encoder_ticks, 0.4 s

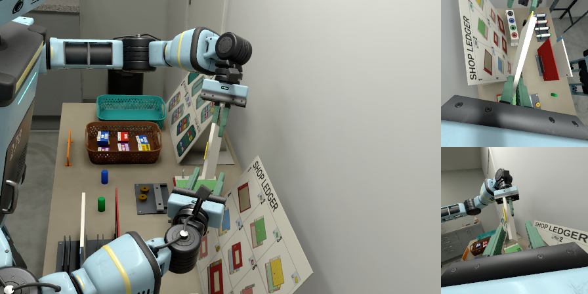R joints 62 54 -55 94 -10 41 -96, 528 -170 317, 28 94 17, 96 -28 0, 44. L joints 100 12 -63 56 102 -95 -57, 558 18 326, -14 -51 -85, -97 25 1, 7. Torso joints 504. Base. Camera 417 -1147 965, 11 86 -50, 99 -7 11
2757,2665,1422,3117,1930,2518,955,44,3182,2180,1326,2683,3210,969,1402,7,504,0,0,2048

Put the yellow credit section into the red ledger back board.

2756,2665,1422,3117,1930,2519,955,45,3191,2141,1341,2557,3214,957,1294,0,504,0,0,2048
